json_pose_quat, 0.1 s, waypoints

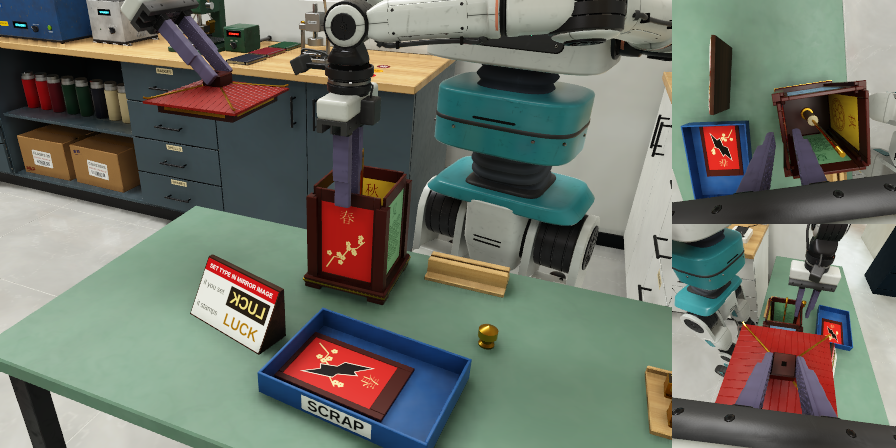R 459 -382 342, -14 70 -70, 98 20 0, 35. L 457 -108 186, 0 0 -100, -98 -21 0, 28. Base. Camera 1132 348 555, -72 -51 -46, -58 81 1
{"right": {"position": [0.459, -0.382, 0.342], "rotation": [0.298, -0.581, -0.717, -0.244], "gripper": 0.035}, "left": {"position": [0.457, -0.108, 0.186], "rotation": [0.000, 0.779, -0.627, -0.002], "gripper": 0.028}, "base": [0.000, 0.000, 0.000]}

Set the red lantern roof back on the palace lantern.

{"right": {"position": [0.447, -0.332, 0.341], "rotation": [0.299, -0.580, -0.719, -0.239], "gripper": 0.000}, "left": {"position": [0.455, -0.092, 0.229], "rotation": [0.002, 0.781, -0.625, 0.000], "gripper": 0.031}}
